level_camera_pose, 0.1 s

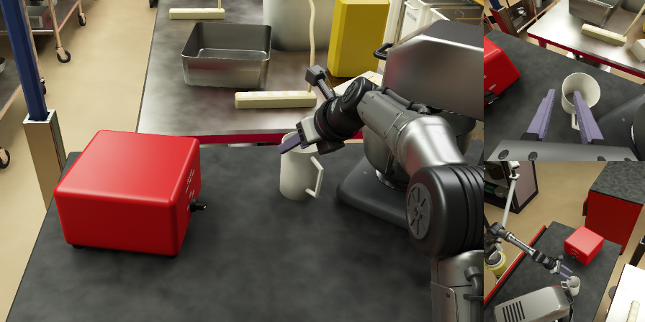R 109 468 745, -31 71 64, 90 0 43, 34. Camera 604, 1 56 83, 100 -2 0
R527617436469571564590500543034

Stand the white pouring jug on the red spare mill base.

R525622441469571564590500543028
